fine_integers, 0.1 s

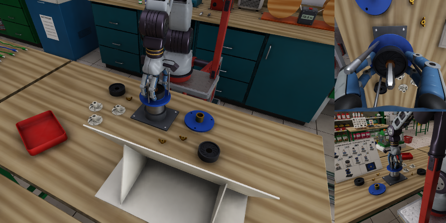R 670 58 131, 0 0 -100, 100 0 0, 62, tips 19 -39 146, 18 39 146, -18 38 146, -18 -38 146. Base. Camera 1255 375 611, -68 -30 -66, -43 90 3
67006,5839,13104,22167,22234,-29,6193,1918,-3872,14631,1842,3921,14623,-1842,3814,14622,-1842,-3819,14628,0,0,0

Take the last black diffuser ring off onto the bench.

67008,5838,14310,22164,22221,-23,4706,1870,-2219,14301,1842,1476,14120,-1842,1467,14092,-1842,-1487,14130,3,7,3
